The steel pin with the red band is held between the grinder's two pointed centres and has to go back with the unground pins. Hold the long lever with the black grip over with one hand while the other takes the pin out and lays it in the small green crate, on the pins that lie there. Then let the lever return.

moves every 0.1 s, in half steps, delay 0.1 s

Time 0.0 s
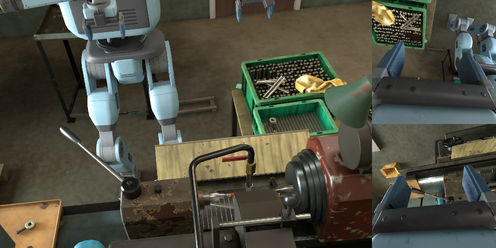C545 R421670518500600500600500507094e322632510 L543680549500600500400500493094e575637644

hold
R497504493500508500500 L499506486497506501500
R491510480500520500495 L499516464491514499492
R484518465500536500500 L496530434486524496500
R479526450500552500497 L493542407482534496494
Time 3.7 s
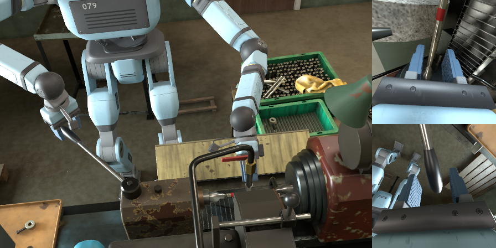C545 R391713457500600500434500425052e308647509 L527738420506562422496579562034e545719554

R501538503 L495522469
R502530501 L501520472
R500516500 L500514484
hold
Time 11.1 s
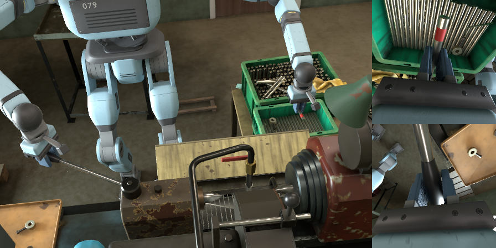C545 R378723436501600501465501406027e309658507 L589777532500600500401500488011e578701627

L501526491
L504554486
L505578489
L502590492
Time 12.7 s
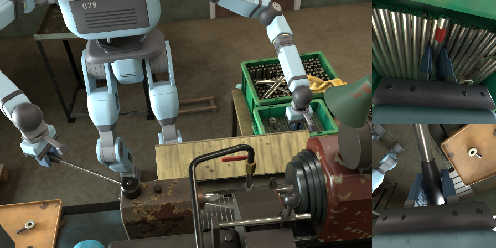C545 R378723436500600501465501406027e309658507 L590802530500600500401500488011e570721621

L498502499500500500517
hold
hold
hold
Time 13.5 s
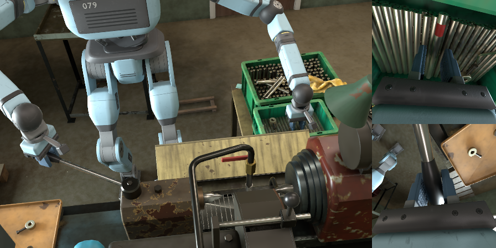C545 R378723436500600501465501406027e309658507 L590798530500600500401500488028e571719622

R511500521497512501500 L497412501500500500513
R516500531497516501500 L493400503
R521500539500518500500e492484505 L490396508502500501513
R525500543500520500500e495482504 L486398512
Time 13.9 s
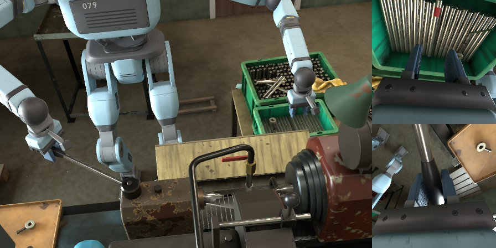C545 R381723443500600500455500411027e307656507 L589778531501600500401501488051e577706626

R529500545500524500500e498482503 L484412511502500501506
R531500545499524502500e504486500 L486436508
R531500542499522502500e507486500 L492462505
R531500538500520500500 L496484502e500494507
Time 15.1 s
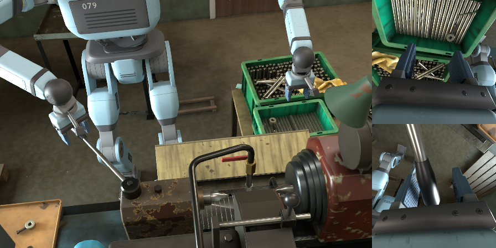C545 R393723460500600500429500430060e309650508 L586760533500600501401500488060e581689630

R503492499
R501474498
R499454502
R500434507
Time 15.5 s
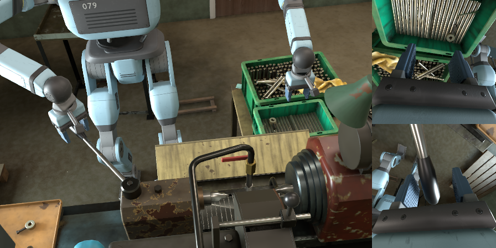C545 R394720460500600500429500430060e309649508 L586760533500600501401500488060e581689630

R499424513500500500507
R499424518
R499436521500500500510
R500454516
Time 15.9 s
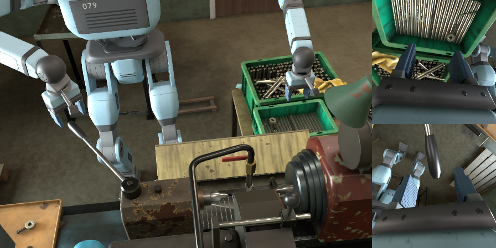C545 R393703464501600500429500430070e307642510 L586760533500600500401500488060e581689630

R499472509
hold
R500498500
hold
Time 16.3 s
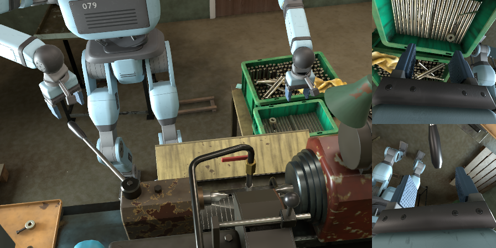C545 R393698465500600500429500430070e305638512 L586760533500600500401500488060e581689630

hold
hold
hold
L502500501
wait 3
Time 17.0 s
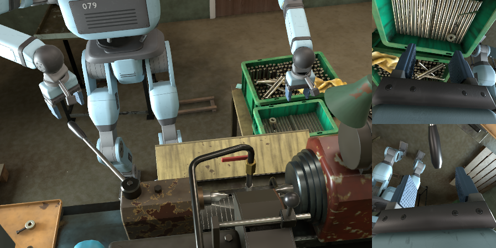C545 R393698465500600500429500430070e305638512 L586760533500600501401500488060e581689630

hold
hold
hold
hold
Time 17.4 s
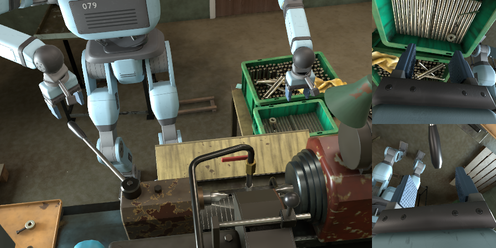C545 R393698465500600500429500430070e305638512 L586760533500600501401500488060e581689630

hold
hold
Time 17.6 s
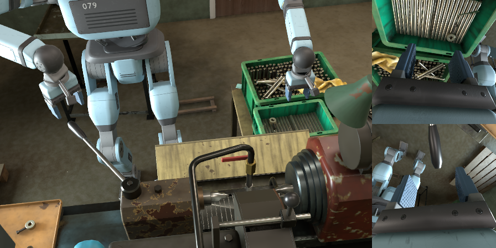C545 R393698465500600500429500430070e305638512 L586760533500600501401500488060e581689630

hold
hold
hold
hold
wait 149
done
